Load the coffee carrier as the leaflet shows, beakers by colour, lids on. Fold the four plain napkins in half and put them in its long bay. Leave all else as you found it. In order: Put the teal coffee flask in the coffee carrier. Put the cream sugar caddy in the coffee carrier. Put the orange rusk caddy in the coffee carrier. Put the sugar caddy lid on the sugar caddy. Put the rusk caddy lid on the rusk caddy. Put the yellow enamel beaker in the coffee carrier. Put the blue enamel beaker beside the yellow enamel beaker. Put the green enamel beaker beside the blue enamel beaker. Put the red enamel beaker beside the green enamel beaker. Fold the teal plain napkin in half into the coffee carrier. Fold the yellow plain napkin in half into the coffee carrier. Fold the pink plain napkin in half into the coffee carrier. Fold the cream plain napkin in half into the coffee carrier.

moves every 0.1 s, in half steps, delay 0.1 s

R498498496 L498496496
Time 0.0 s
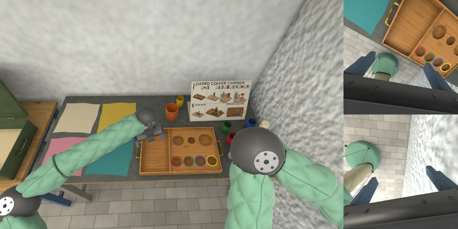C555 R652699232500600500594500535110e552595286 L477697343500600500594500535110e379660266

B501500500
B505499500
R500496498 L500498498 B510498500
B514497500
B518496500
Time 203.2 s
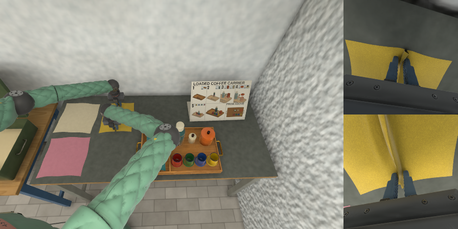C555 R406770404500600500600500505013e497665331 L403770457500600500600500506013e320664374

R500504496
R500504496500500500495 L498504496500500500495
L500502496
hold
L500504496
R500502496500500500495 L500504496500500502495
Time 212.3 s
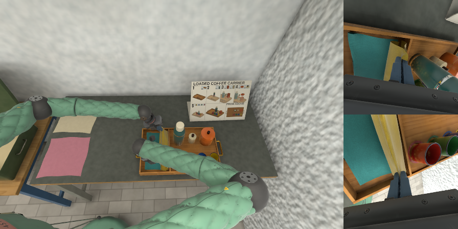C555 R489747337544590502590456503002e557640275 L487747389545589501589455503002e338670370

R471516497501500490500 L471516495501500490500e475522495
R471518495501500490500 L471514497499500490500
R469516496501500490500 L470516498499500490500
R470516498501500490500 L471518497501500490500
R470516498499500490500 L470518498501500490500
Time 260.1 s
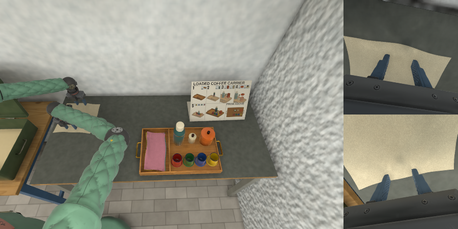C555 R332767401501600500600499497050e439686337 L333767453500600499600500497050e261655364

R502516496 L500516498
R502508498 L502508498
R502502498
hold
hold
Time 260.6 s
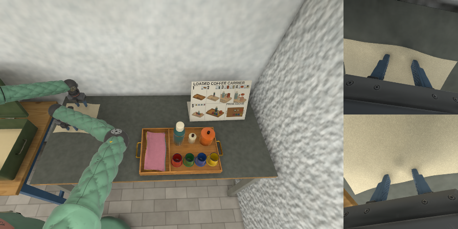C555 R332770401501600500600499497050e438688336 L333770453500600499600500497050e262657364

hold
R502498498 L502498498
R502500498 L502500498
R502502498 L502502496
R502502498 L502502496
R502502498 L502502496
R502504498 L502504496
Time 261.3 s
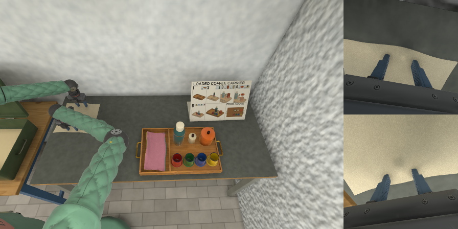C555 R332770401500600500600500497050e438688336 L333770453500600500600500497050e263657364

R502504498500500500494 L500504498500500500494
hold
R502502498
L502502496
hold
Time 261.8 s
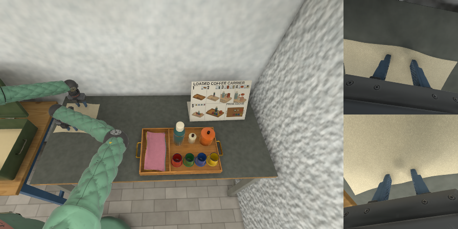C555 R332770401500600500600500497045e438688336 L333770453500600500600500497045e263658364

hold
R502502498500500500493 L502504496500500500493
L502502496
hold
hold
R502502498502500500493 L500502496500500500493
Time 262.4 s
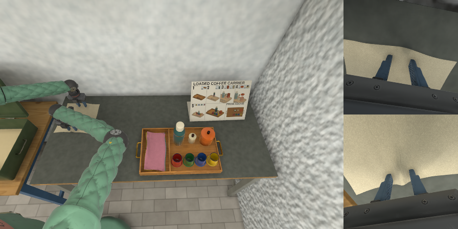C555 R332770401500600499600500497038e438688336 L333770453500600500600500497039e263658364

hold
L500502496500500500497
hold
R504500498500500500493 L502502496500500500495
hold
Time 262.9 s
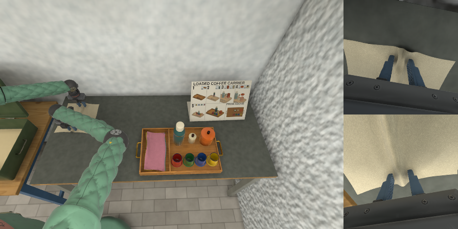C555 R332770401500600500600500497026e438688336 L333770453500600500600500497026e263658364

R502502498
hold
R502502498500500500493 L502502496500500500493
hold
L502502496500500500497
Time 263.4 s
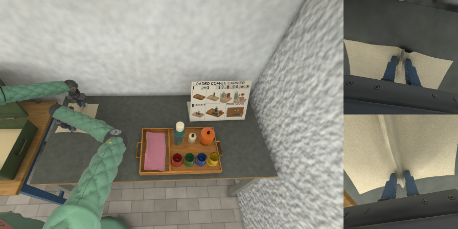C555 R332770401500600499600500496019e438688336 L333770453500600500600500497020e263658364

hold
R504502498500500500493 L502502496500500500495
hold
hold
hold
R502502498502500500495 L500504496500500500495
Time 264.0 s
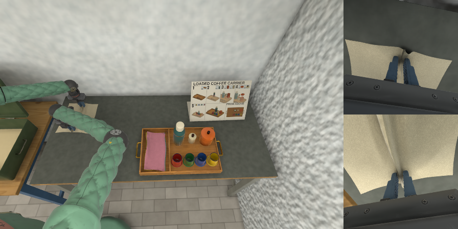C555 R332770401500600499600500496013e438688336 L333770453500600500600500497013e262657364

hold
L500502496500500500497
hold
R504502496500500500495
hold
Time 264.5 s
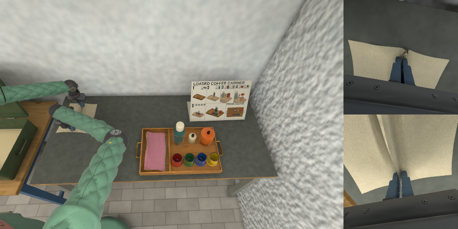C555 R332770401500600500600500496002e438688336 L333770453500600500600500497002e262658364

hold
hold
hold
hold
hold
hold
hold
hold
R502504496
hold
R502502496
hold
L502504496
hold
L502502496
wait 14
L502504496
hold
L502502496
hold
R502504496
hold
R502502496
hold
hold
hold
hold
hold
hold
hold
hold
hold
L502504496
hold
L502502496
hold
hold
hold
hold
R502498496 L502498496
R502492496 L502492496
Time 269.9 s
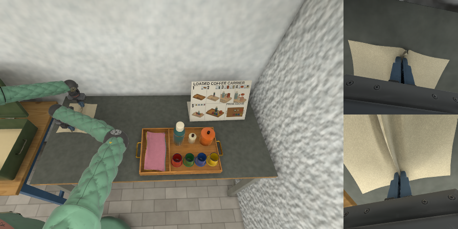C555 R332770401500600500600500496002e438688336 L333770453500600500600500497002e262658364

R502482498 L502480498
R502468498 L502468498
R502454496 L502454496
R501446494500498500500 L500446496
R502442496 L500438498
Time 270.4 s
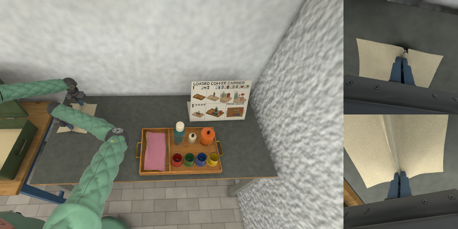C555 R332763401500600500600500497002e440686338 L333763453500600500600500497002e259654363

R502436498e496474515 L502436498e507480509
R502432500e498470516 L504434498498500500500e507476509
R502434498e498472514 L502432500
R504436498 L502436498
R507438495 L505436495
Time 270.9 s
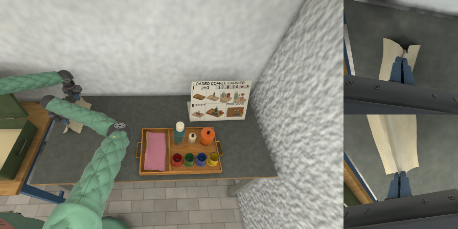C555 R332747401500600500600500497002e444679341 L333747454500600500600500497002e255646363

R515442490 L515442490
R527450487500498500500 L527448487
R542460481 L542458481
R556470475e546490499 L554470476e530498517
R569478470 L567478468500500500500e539500520
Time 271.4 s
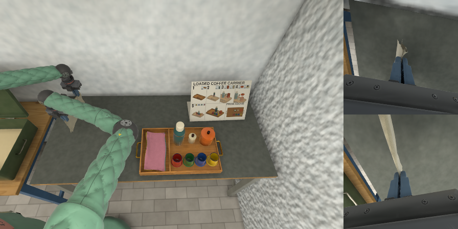C555 R340735397500600500600500498002e454675342 L341735450500600500600500497002e255641364

R579484467500498498500 L576484465500500498500e543508519
R584488462 L584488462e547510521
R586490460 L584490460500498498500
R590492459498500496500 L588490460
R588490462 L586490460500498498500
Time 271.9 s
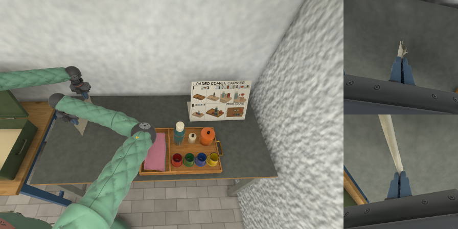C555 R361733388502600500600498499002e476675337 L362733441501600500600499498002e263641368

R588490462500498496500 L586492460e557514520
R588492462 L586490460500498496500e559510521
R588492462 L586490462
R588492460e574492465 L586490460
R586490462500498498500 L586490460500500498500
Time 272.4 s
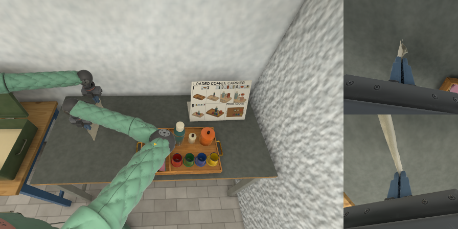C555 R384731379503600500600497500002e497673328 L384731431503600499600497499002e274642372

R588490462500498496500 L586490460
R586492462 L584492460502498498500e566514516
R588492462 L586490460e568508516
R588492462500500498500 L584490462500500498500e572510516
R588492462500498496500 L586492460500500498500e576518513
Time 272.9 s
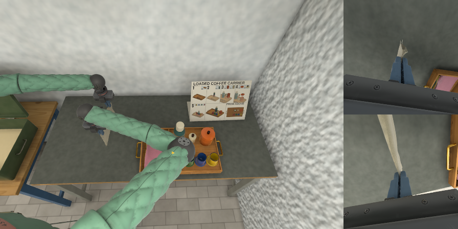C555 R406729370505600500600495501002e517670315 L406730422505600500600495500002e288643376

R588490462 L586490460500498498500e576516511
R586490462 L584490460500498498500e576514509
R586492462500500498500 L584490462e580510509
R584492462 L582490462500500498500
R582492462500498496500 L580490462502500496500
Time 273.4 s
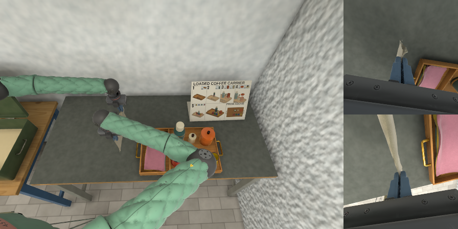C555 R429728360507600500600493502002e535665299 L428728412506600499600494501002e305645378

R580492464e556474441 L578492463
R579492467500498496500 L576494465500498496500
R577494467500500496500 L576494465499498494500e572516498
R571498470499500494500 L569496470e568514496
R569498472499500492500 L567496470501500494500e564516495
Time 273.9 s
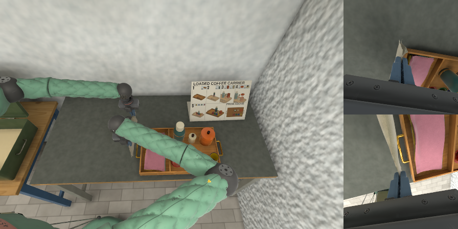C555 R450727352510600500599490503002e549658283 L448727403510600500600490502002e320647378

R563498474499500492500 L561500475501500492500e558518493
R559500475499500492500 L559502475501500492500
R560500477501498492500 L558500475501498492500
R562500477501498492500 L561500473499498492500
R562500477501500492500 L560500477501500492500
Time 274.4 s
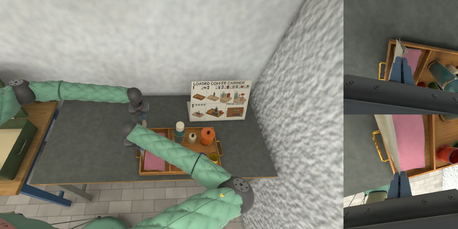C555 R467728346516599501599484504002e557654270 L464728397516599500599484503002e332650377

R560502477499500492500 L560500477501500492500e563516489
R562502477499500492500 L561500475501500492500e563514487
R559500475501500492500 L560498477501500492500e561518485
R556500477501500494500 L556500475501500492500e559518485
R550500478501500494500 L548500478
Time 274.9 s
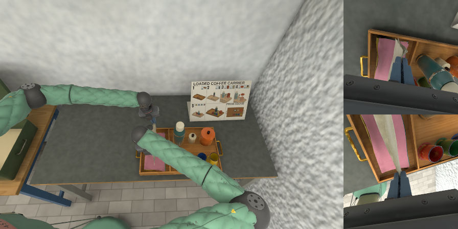C555 R483729340522597501597478503002e562649258 L481729392522598500597478503002e344653374

R540498483499500494500 L538498483499500494500
R531498486 L531498486
R521498491500500496500 L519498492500498496500
R513498494e504492496 L513498492
L504496496502500498500
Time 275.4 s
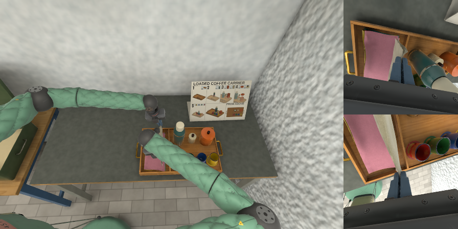C555 R491729337525597501597474504002e565647252 L488729389525597500597475504002e350655373

L500496496
hold
hold
hold
hold
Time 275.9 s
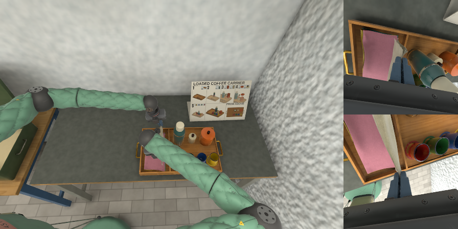C555 R491729337526597501597474504002e565646251 L489729388526597501597474503002e350655373

R496498498 L494496499
R494498499
hold
hold
R498496498
hold
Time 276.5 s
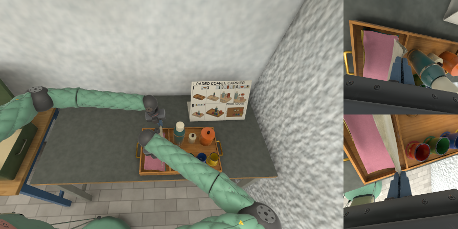C555 R491729337526597501597474504002e565646252 L488729389526597501597474503002e349655373

hold
hold
hold
hold
hold
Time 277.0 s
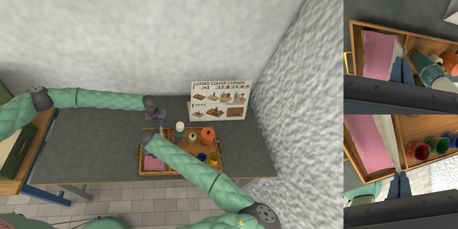C555 R491729337526597501597474504002e565646252 L488729389526597501597474503002e349655373

hold
R502502498502500496500 L502502498500500498500
R506508497501500494500 L506508499499500494500
R509518495501500490500 L512518499501498490500
R513524494500500486500 L516524500502498486500
R511526495500500486500 L516526498501500488500
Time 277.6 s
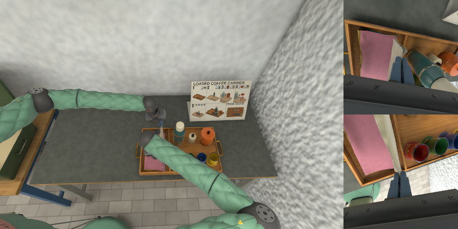C555 R493732337530595501595470503002e564648253 L490732389530595501595470504002e349659372

R510526497501500490500 L510526499501500490500
R506524497501500494500 L506522499e519520488
R504522498502500496500 L502524498501500494500
R498518498501500494500 L498518498501500494500
R490518499 L489518495499500494500
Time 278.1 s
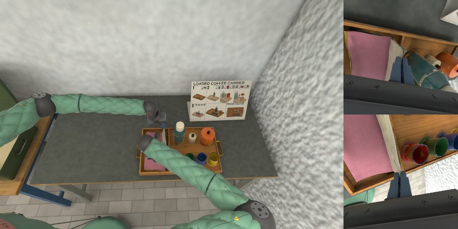C555 R495739336537593502593463503002e563651254 L493739389537593501593463503002e348664370

R482516498499500494500 L482514498499500494500
R477514497499500492500 L476514499501500494500
R473514497501500492500 L474514499501500492500
R472512499501500492500 L473512497501500492500
R471512497501500490500 L471512497501500492500
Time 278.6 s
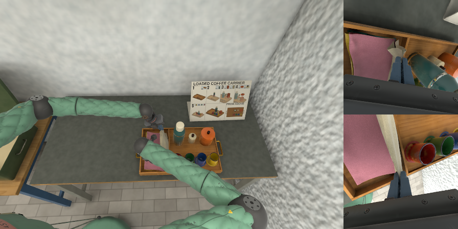C555 R490744336543590502590457503002e560656260 L489744389542591501590458503002e341669370

R471512497501500490500 L473512495501500490500
R471514497501500490500e478518539 L471514495499500490500e473520497
R471516497499500490500 L471516497499500490500
R471516497499500490500 L471514497501500490500
R471516497501500492500 L471516497501500490500
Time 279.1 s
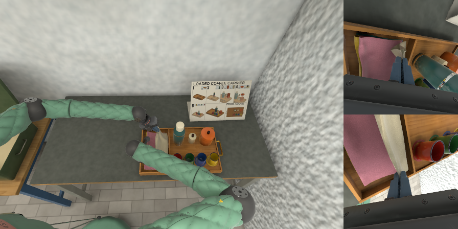C555 R484748336550586502586450503002e554661269 L482748389550587501587450504002e331673370

R473518497501500490500 L471516497501500490500
R471518495501500490500 L471516497501500490500
R471516497501500490500 L471516497501500490500
R471516497501500490500 L471518497501500490500
R473518497501500490500 L473518495501500490500
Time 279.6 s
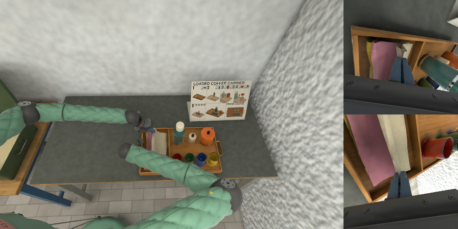C555 R477753336557582502582443503002e548668277 L475753388557582502582443503002e321679367

R473518497501500492500 L473518497501500492500
R473518497501500492500 L473516497499500492500
R475516497499500492500 L475514497499500492500e483514492
R480512498499500492500 L479512496499500492500
R486506500 L487506495
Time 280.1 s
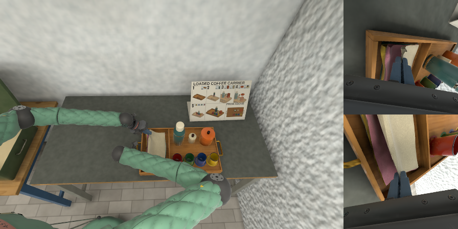C555 R471758336563577502577437503002e542674283 L469758388563578502578437503002e313683365

hold
L496498498
L498496498
hold
R496496498500500500515 L498496498502500500515
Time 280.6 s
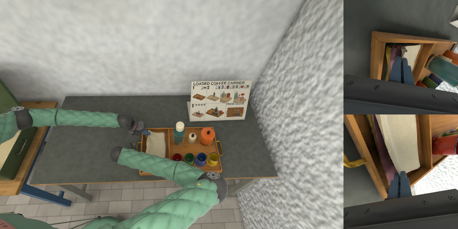C555 R470759336564577502577436503002e542675283 L468759388564577502577436503002e312684365

hold
R496496498502500498500 L498494498502500498500
hold
hold
R494492497 L494492499
